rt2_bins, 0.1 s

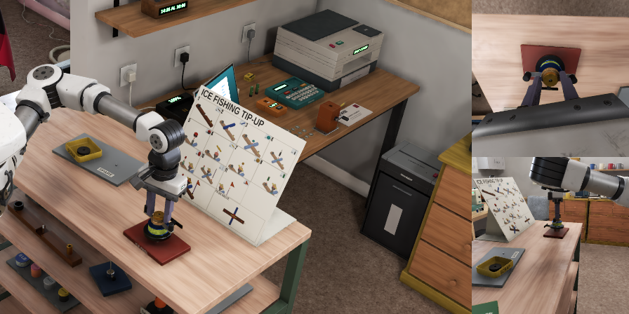R 603 -188 886, 0 1 -100, -24 97 1, 36. Camera -377 -1116 1959, 67 50 -55, 65 -75 13

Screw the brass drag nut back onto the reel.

0 128 128 128 128 128 169 171
